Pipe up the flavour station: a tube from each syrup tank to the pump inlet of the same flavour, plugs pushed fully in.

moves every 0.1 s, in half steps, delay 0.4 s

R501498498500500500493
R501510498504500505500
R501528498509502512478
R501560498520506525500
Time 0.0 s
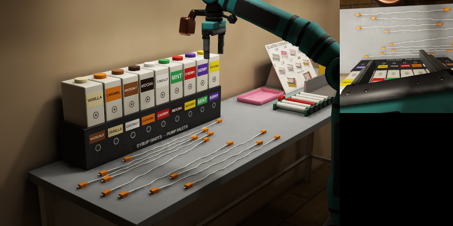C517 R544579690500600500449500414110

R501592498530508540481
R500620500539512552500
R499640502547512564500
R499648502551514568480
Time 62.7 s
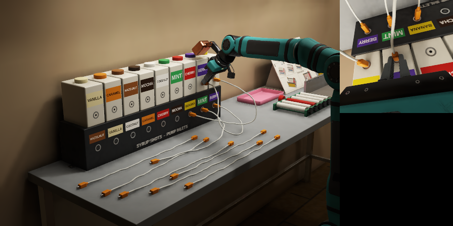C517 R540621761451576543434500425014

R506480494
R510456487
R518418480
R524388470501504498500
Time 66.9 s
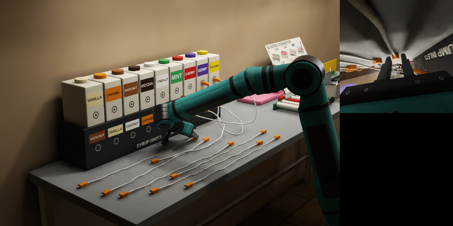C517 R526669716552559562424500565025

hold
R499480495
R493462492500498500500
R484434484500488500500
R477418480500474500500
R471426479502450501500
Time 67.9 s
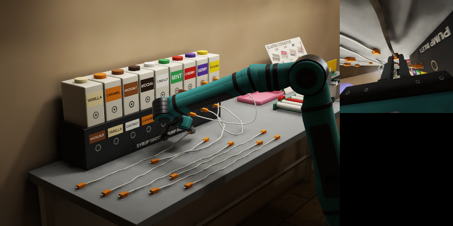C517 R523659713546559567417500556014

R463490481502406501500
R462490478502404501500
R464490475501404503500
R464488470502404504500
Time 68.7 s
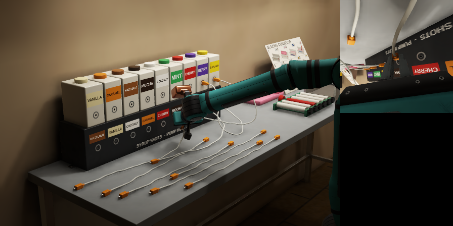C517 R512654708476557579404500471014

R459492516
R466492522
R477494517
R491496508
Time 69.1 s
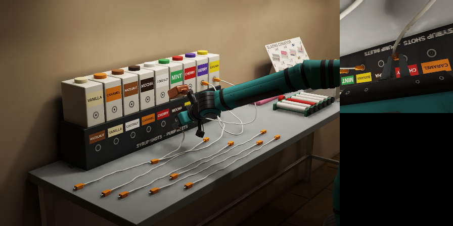C517 R506653705445557561426501433014

hold
hold
R493498508
R487500515
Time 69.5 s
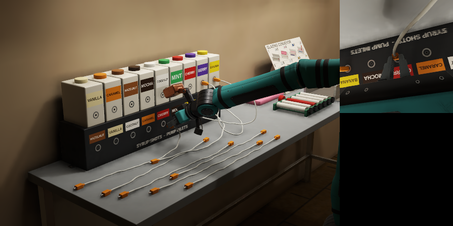C517 R501653708438556555433500426014

R479500520
R478500522
R479498520
R478496522
R479498520
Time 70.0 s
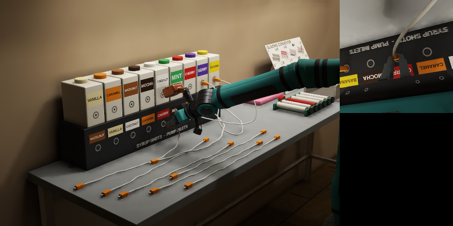C517 R500653708438556555433500425014

R479498520
hold
hold
hold
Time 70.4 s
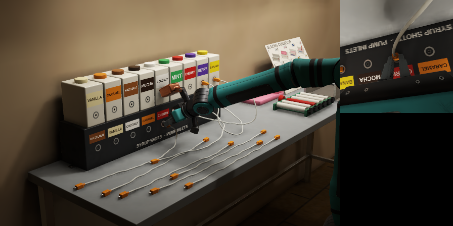C517 R497653711438556555433500425014

hold
R497500505
R504500498
R507500495
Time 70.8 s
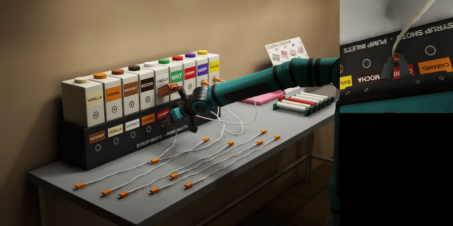C517 R496652712439557555433500426014

hold
hold
hold
R504500498498500499511
R504498498
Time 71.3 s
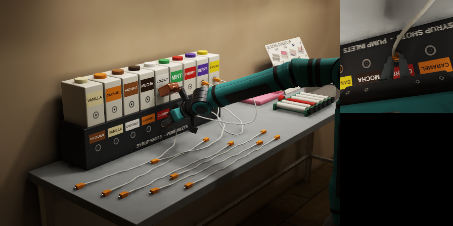C517 R496653712438556555433500425014

R509482492
R518460485
R536432474500510500500
R552414465500520500500
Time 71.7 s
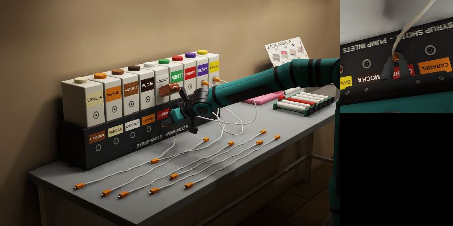C517 R496653712438555555434500425017

R561434470498538499500
R564464481498556499500
R563498490498572499500
R567514495500584500500
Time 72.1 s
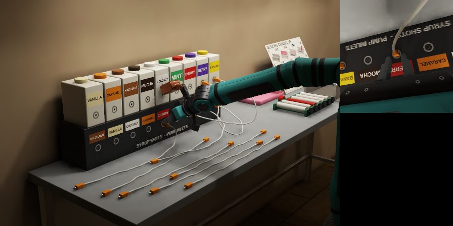C517 R500647709439556556432500427025

R573520493500592500500
R577524491500598500500
R576526488499600497500
R577528486499600497500
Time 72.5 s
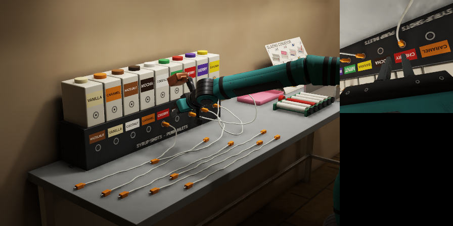C517 R508641706454557568417499444025

R577530482499600497500
R576530479499598497500
R568532481499586497500
R553538491499562497500
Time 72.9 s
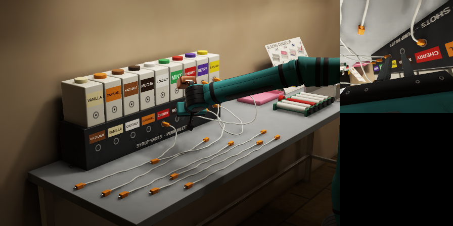C517 R521645705496558581400498497025

R537536500499538497500
R521526503
hold
R504504500498504499500
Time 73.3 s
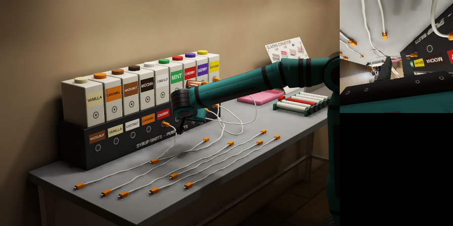C517 R531650703532559575408499540025

hold
hold
hold
R506514506
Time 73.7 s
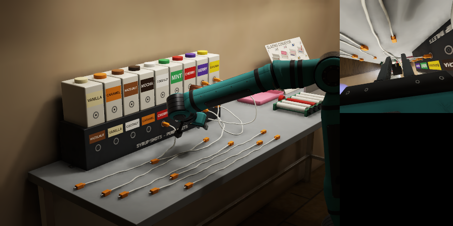C517 R535654703544558569416499554025

R510530515500502500500
R516552525500504500500
R519566532500506500500
R518564529
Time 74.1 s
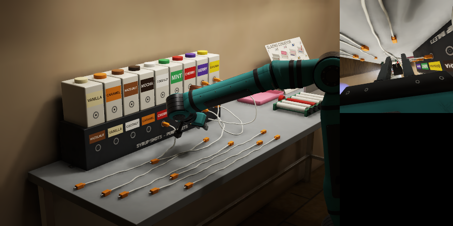C517 R535655703544559568416500555025

R517554523
R513534514
R508518507
hold
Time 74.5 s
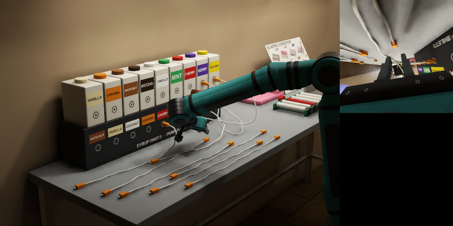C517 R537663707546559567418500557025

R502500501500500500475
hold
hold
hold
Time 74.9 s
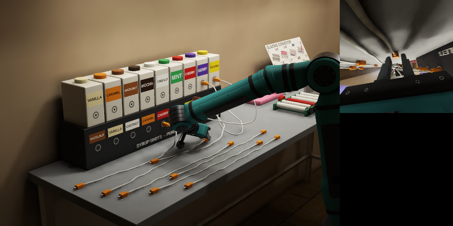C517 R538668709547559566418500557025

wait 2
R499478495
R494456490501498503500
R484430491502484501500
R477418496502464501500
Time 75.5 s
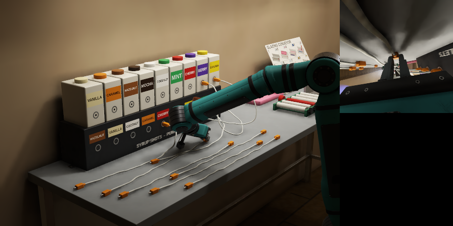C517 R538669709547559566418500557014

R469432510502440501500
R466452522502420501500
R466474531503408502500
R465484533503402502500
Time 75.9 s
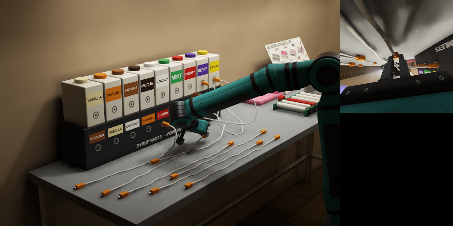C517 R537662708544559568416500554014

R466488531503398502500
R463488527503398502500
R465490524503400502500
R467490521503404502500
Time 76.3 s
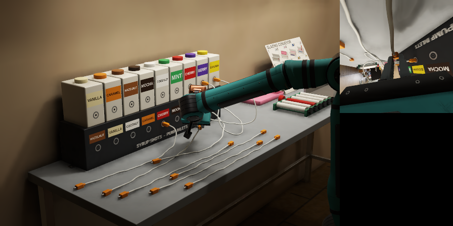C517 R532655712514558580402500517014

R474492517503420502500
R479490516502440504500
R480490514502456504500
R482492515501466503500
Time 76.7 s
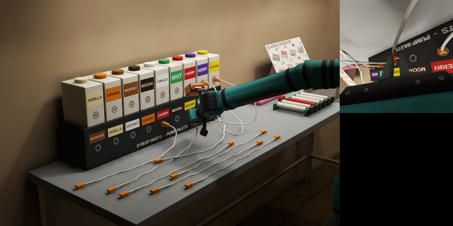C517 R526654716472558577406500465014

R482494515502470501500
R482494515502472501500
R476494521502478501500
R470494529
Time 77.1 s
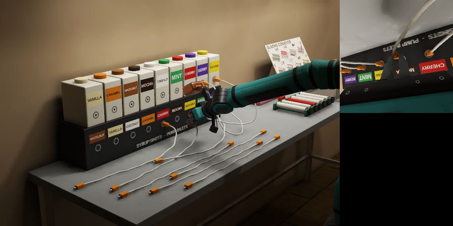C517 R522653719448557564423500436014

R473496526
hold
hold
R500496500
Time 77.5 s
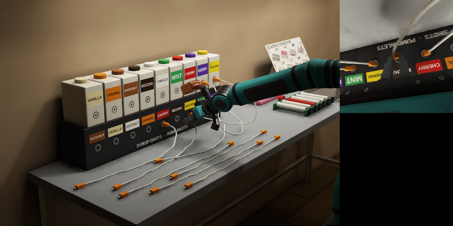C517 R519653721439556556432500426014

hold
hold
hold
R493496505
R486494513
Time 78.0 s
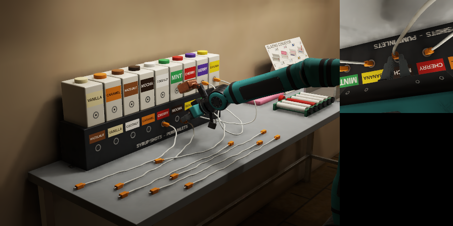C517 R516653724438556555434500425014

R480494519
R477494519
R479496520
R479496520
R477498519
R480498519
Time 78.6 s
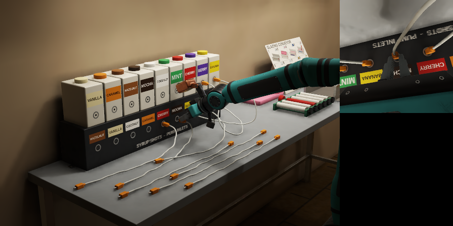C517 R513652726438556555434500425014

R485498514
R486500513
hold
hold
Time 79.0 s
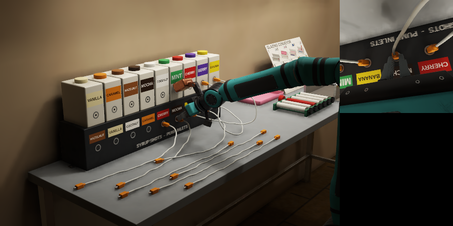C517 R511652728439557555434500425014

R496500502
R505500496
R506500494
hold
hold
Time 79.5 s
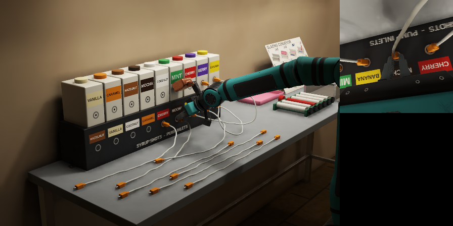C517 R511652728439557555434500425014

hold
R502500497500500500511
R502496497
R509482492
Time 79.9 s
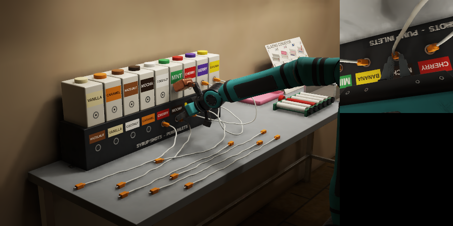C517 R511652728438556555434500425014

R516460484
R520432465498496499500
R515412442499492497500
R480426410500478496500
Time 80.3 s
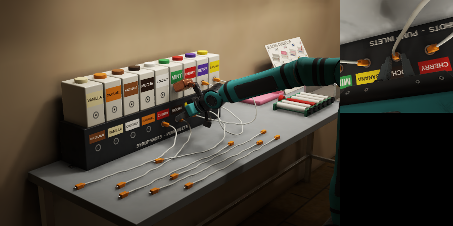C517 R511652728438555555434500425025

R441456381501464494500
R407486364501454491500
R391504357499448490500
R384512353499444490500
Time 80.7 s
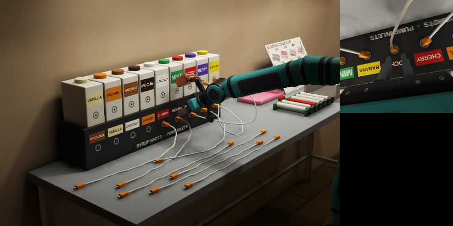C517 R513644724437556554435500424025

R383514350499442490500
R384514348499442490500
R384516348499440490500
R386516349499440490500
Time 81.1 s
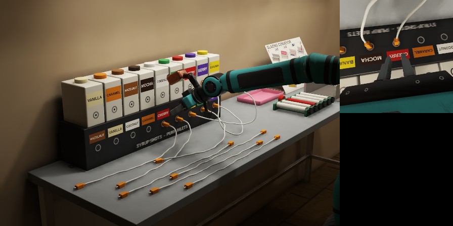C517 R503639705430559541451503413025

R386516349499440490500
R386516349499440490500
R389518349499440490500
R390516350499440490500
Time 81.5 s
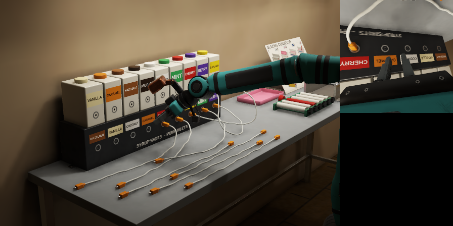C517 R483642679425564516483506402025

R391516352499440490500
R391516352499440490500
R391516352499442490500
R391516352497442489500
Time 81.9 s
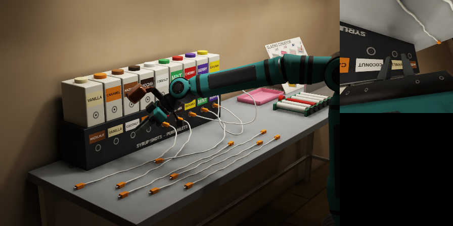C517 R466645656427568493515506401025

R395516354499444490500
R400516364498448492500
R409518377498454492500
R433524408499466495500
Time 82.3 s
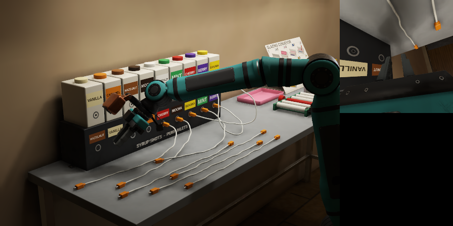C517 R449648633437573472544505411025

R456530440498480496500
R478524469498490499500
hold
hold
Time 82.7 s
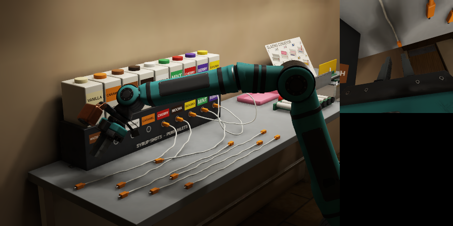C517 R435650614449575458565502424025

hold
R500500500
hold
hold
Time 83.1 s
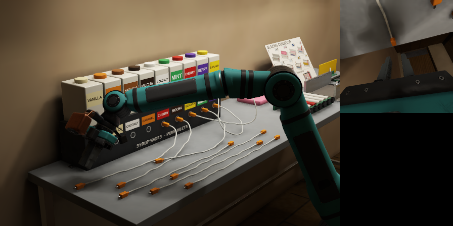C517 R430654607454576454571500430025

hold
R499512497
R493532496500502500500
R489556491500504500500
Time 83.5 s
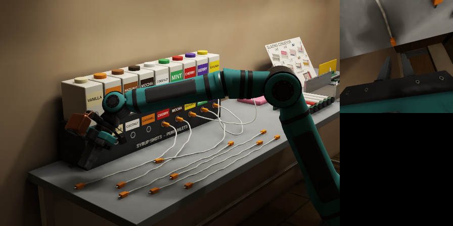C517 R429655607454576453572500430025

R484570488
R484568488
R488556489
R492536493
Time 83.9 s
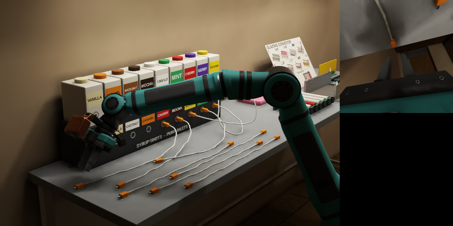C517 R429657606454576453571500430025

hold
hold
hold
hold
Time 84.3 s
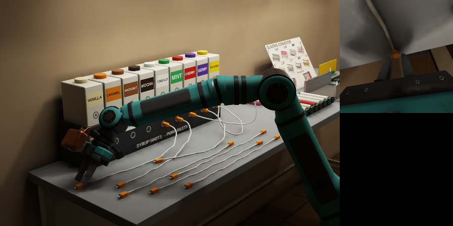C517 R426668604454576454570500429025

hold
hold
hold
R503496502
hold
hold
R503496502500502500494
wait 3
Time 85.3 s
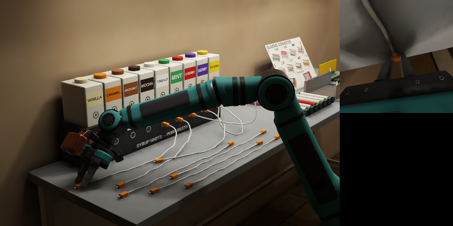C517 R426670604453576454570500429025

hold
R503498499499500502495
R503496499
R503496499500500500497
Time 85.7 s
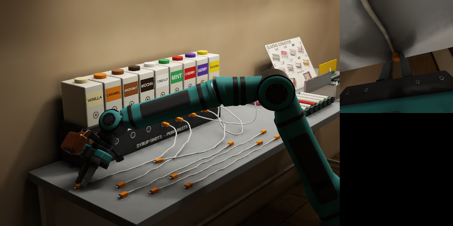C517 R426670604453576455570500428019

hold
R502496501500498500493
R502496501500498500493
R502496501500500500493
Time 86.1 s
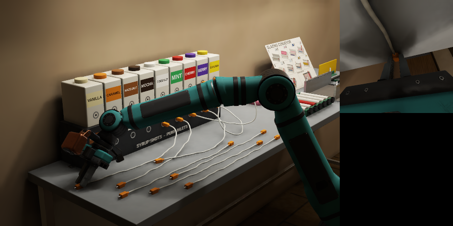C517 R426670604453575454570500428015

hold
hold
hold
R507480504
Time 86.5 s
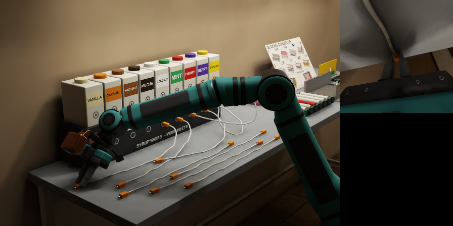C517 R426670604453576454570500429014

R513460510
R526430524499502502500
R542412543499508502500
R568416571500518500500
R590428596500530500500
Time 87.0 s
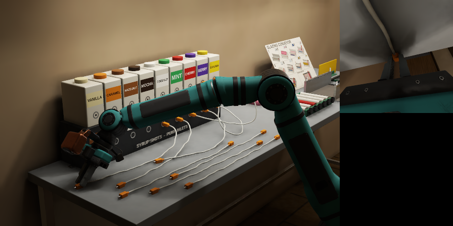C517 R426669604453576454570500428014

R607446615500538500500
R614454623500542500500
R616458627502544501500
R618460628503544499500
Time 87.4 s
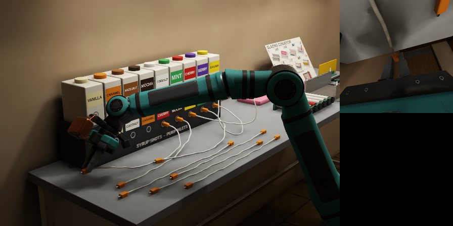C517 R432657611451575457566500425014

R618462628503544499500
R620462629501546498500
R620462629501546498500
R620460629501548498500
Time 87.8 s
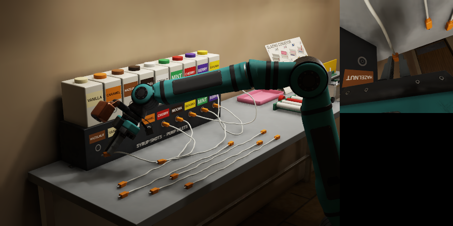C517 R449650630442575468548500412014

R620460629503548499500
R620460629503548499500
R622460630502548501500
R622462630500548500500
